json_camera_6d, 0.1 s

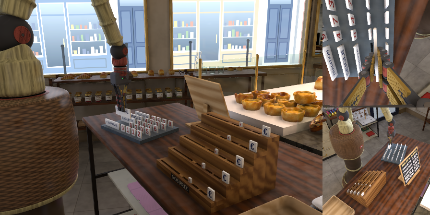R -192 0 1395, 3 96 27, -74 20 -65, 5. Base. Camera 473, -2 -97 -25
{"arm": {"position": [-0.192, 0.000, 1.395], "rotation": [0.675, 0.177, -0.716, -0.737, 0.199, -0.646], "gripper": 0.005}, "base": [0.000, 0.000, 0.000]}

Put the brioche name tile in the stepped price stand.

{"arm": {"position": [-0.166, 0.014, 1.341], "rotation": [0.656, 0.175, -0.735, -0.755, 0.189, -0.629], "gripper": 0.000}, "base": [0.000, 0.000, 0.000]}
